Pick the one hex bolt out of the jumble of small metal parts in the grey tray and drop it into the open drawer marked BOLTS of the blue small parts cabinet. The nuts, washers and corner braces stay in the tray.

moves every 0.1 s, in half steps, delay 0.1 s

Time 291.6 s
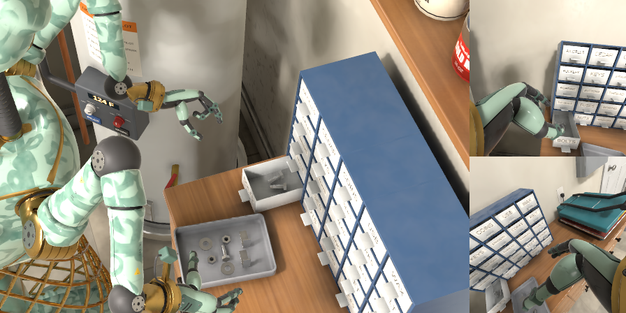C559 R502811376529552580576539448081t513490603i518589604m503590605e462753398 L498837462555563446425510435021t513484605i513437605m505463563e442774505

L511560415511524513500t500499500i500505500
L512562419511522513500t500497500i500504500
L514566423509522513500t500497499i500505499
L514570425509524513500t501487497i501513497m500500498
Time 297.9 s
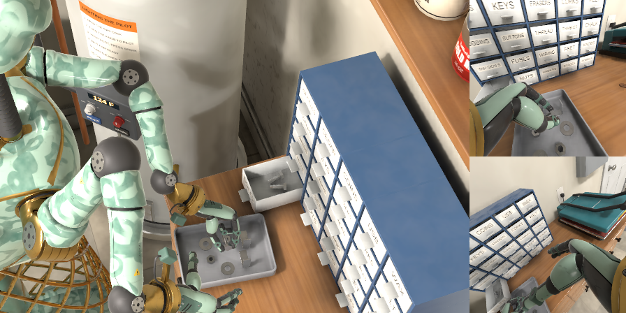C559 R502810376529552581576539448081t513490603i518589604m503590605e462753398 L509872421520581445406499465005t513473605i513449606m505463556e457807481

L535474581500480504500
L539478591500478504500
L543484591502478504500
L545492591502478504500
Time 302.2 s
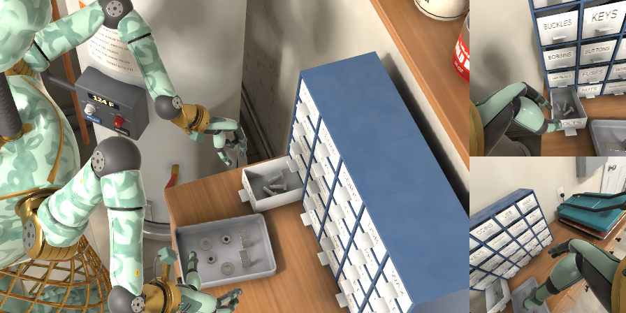C559 R502810376529552581576539448081t513490603i518589604m503590605e462753398 L511855463532583455423494436013t513479605i513444605m506463562e449789504

done
